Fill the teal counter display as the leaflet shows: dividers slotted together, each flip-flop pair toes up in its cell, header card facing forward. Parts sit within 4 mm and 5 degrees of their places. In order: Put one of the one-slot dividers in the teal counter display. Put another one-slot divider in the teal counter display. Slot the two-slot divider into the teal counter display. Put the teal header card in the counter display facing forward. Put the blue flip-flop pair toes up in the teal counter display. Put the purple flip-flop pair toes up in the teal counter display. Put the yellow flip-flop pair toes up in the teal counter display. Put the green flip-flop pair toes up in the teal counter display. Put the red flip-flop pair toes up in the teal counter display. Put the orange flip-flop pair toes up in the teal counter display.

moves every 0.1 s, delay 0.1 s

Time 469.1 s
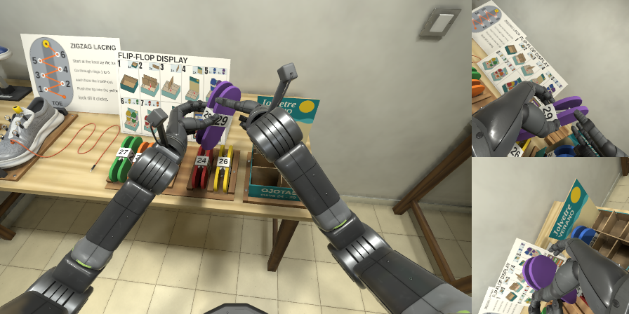C548 R498583368429516569565554553081t515499625i524595626m507594625r490540566l478539560e561615288 L483588365577516562563500422033t515477624i523429625m507429625r490458556l478459551e416622268 E500548

Rt500504500i499500500m500499500
Rt500504500i499501500m500499500l500501499 Lt503486497i500507499m499507498r500499499l500499500
Rt500510500i499498500m500495499r500500497l501501498
Rt500515500i500493500m500491499l501501497
Rr500500497
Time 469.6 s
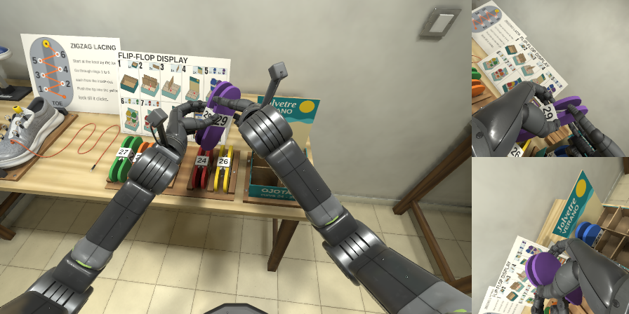C548 R496584370429516569565554553068t516506624i523589626m507589625r490540564l479539558e560615288 L483588365577516562563500422034t516477624i524429626m506429625r490457556l478458551e416622268 E500548

Rt499516499i500492500m500489499r500500497l500500498
Rr500500497l500500498 Lt501489498i499506499m500505499
Rr500500497l500500498 Lt500496500i500502500m500502500
Rr500500497l501501498 Lt500501500i500499500m500499500
Lt500501500i500499500m500499500
Rt500516499r500501498l500501498 Lt501502500i500498500m500498500
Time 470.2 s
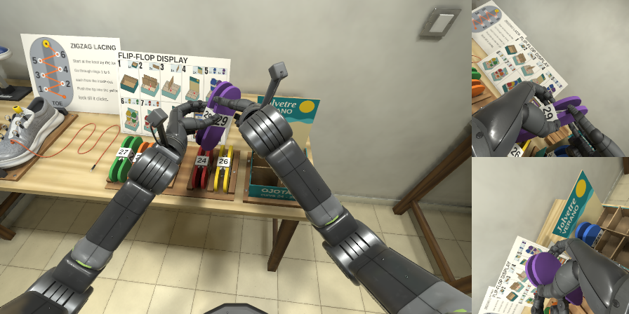C548 R496584370429517569565554553066t515506624i524587626m507589625r491540559l479540554e560615288 L483588365577516562563500422037t515479625i524428626m506428625r490457556l478458551e416622268 E500548

Lt501502500i500497500m500498500
Lt500505500i500494500m500494500r500501501l500501501
R501498499t502516499r499501499l500501498 Lm500496500r500501502l500500503
Lr500500505l500501504
Li500500499r500501504l501502506
